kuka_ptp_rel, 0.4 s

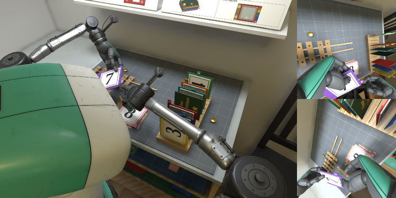R joints 107 6 -87 107 -109 48 0, 371 288 160, -11 98 -15, 39 -9 -91, 10, tips 15 29 124, 15 64 125, 6 44 74, -10 40 66, -22 39 60. L joints 69 95 -48 89 134 -96 52, 407 402 167, -34 -89 -31, -53 -9 84, 0, tips 15 -40 123, 24 -56 124, 6 -55 124, -10 -43 56, -22 -42 51. Torso joints 160. Base. Camera 142 -237 667, 38 59 -71, 81 -59 -6

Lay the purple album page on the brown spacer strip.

R: PTP_REL {A1 0.13, A2 -2.83, A3 -0.14, A4 -2.27, A5 -1.38, A6 0.49, A7 1.98}
R: GRIP(9.6)
L: GRIP(0.0)
